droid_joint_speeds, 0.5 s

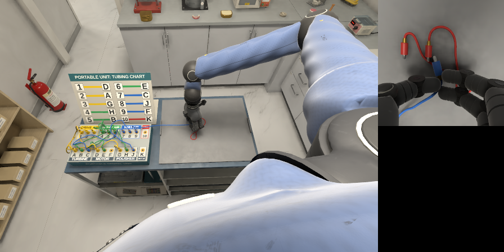R joints 72 49 -106 111 -67 -22 -40, 594 -281 46, 0 -1 -100, -99 -16 1, 0, tips 0 -12 158, 15 10 159, -15 6 160. Torso joints 924. Base. Head -25 58. Camera 119 -37 905, 47 -22 -85, -43 -90 0

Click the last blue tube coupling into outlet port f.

[0.01, 0.01, 0.01, 0.02, -0.02, 0.01, 0.01, 1.00, 0.000, 0.000, 0.000, 0.000, 0.000, 0.000, 0.000, 0.000, 0.000, 0.000, 0.000, 0.000, 0.000, 0.00, 0.00]
